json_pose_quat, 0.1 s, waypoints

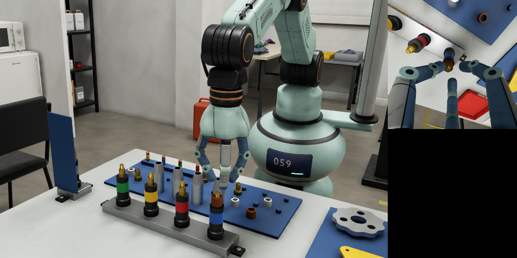R 604 -59 144, 0 0 -100, 14 99 0, 28, tips 0 -22 146, 19 11 147, -19 11 147. Base. Camera 1252 136 469, -88 -35 -32, -37 93 2
{"arm": {"position": [0.604, -0.059, 0.144], "rotation": [0.002, 0.070, 0.998, 0.002], "gripper": 0.028, "thumb": [0.000, -0.022, 0.146], "index": [0.019, 0.011, 0.147], "middle": [-0.019, 0.011, 0.147]}, "base": [0.000, 0.000, 0.000]}

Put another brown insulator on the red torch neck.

{"arm": {"position": [0.531, -0.033, 0.091], "rotation": [0.000, 0.110, 0.994, -0.002], "thumb": [0.000, -0.021, 0.146], "index": [0.018, 0.011, 0.147]}}
